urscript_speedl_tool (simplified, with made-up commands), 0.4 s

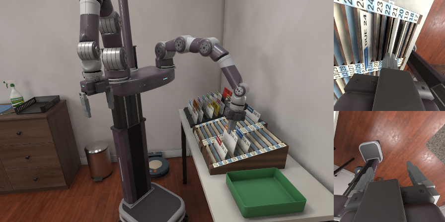R -280 278 748, 0 100 0, -64 0 -77, 94. L 305 506 945, -18 98 -1, -98 -18 -6, 2. Base. Camera 671, -2 37 93, 100 5 0

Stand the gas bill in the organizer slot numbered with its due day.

right: speedl(in_tool([0.000, 0.000, 0.000, 0.00, 0.00, 0.00]), a=5)
right: rq_move(0)
left: speedl(in_tool([-0.001, -0.003, 0.061, 0.01, 0.02, 0.00]), a=5)
left: rq_move(255)
set_base([0.000, 0.000, 0.000])
